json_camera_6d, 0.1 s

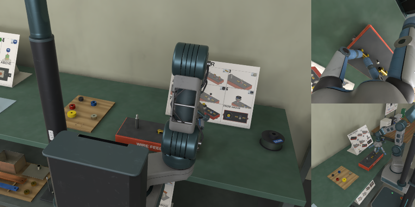R 137 123 1232, -4 85 52, -97 -17 19, 11, tips 0 -15 156, 123 0 139, 0 14 156, -123 0 139. Base. Camera 816, 5 -85 -52
{"arm": {"position": [0.137, 0.123, 1.232], "rotation": [-0.252, 0.499, -0.829, -0.967, -0.169, 0.192], "gripper": 0.011, "thumb": [0.000, -0.015, 0.156], "index": [0.123, 0.000, 0.139], "middle": [0.000, 0.014, 0.156], "ring": [-0.123, 0.000, 0.139]}, "base": [0.000, 0.000, 0.000]}

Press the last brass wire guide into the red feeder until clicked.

{"arm": {"position": [0.136, 0.133, 1.237], "rotation": [-0.250, 0.493, -0.833, -0.967, -0.171, 0.189], "gripper": 0.000, "thumb": [0.000, -0.007, 0.151], "index": [0.116, 0.000, 0.145], "middle": [0.000, 0.000, 0.148], "ring": [-0.116, 0.000, 0.145]}, "base": [0.000, 0.000, -0.001]}
